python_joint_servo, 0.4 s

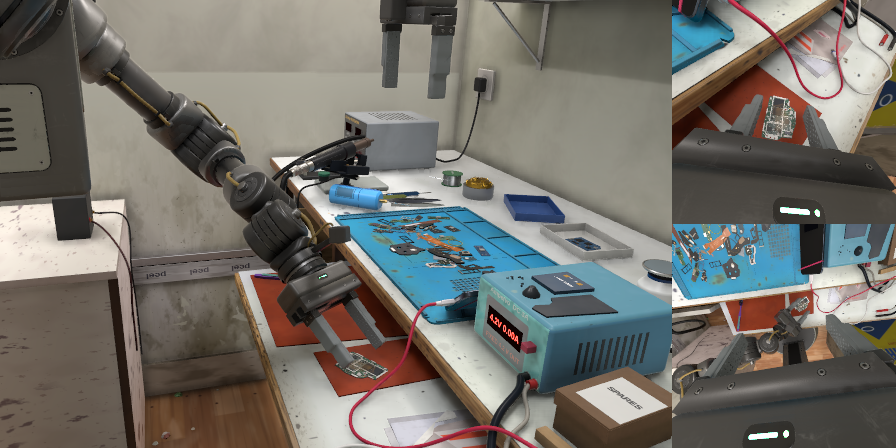R joints 138 -4 -137 91 -37 46 -172, 531 -45 1070, 0 0 -100, 0 -100 0, 110. L joints 45 18 -90 100 -12 -33 -124, 444 -105 728, 34 -74 -59, -91 -42 0, 57. Torso joints 690. Camera 136 -715 1147, 38 86 -33, 92 -39 3
right.servo_j([2.403, -0.074, -2.395, 1.597, -0.650, 0.809, -3.010])
right.gripper.move(0.110)
left.servo_j([0.791, 0.316, -1.577, 1.744, -0.206, -0.574, -2.162])
left.gripper.move(0.057)
torso.move(0.690)

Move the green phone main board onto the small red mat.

left.servo_j([0.879, 0.358, -1.526, 1.927, -0.364, -0.681, -1.992])
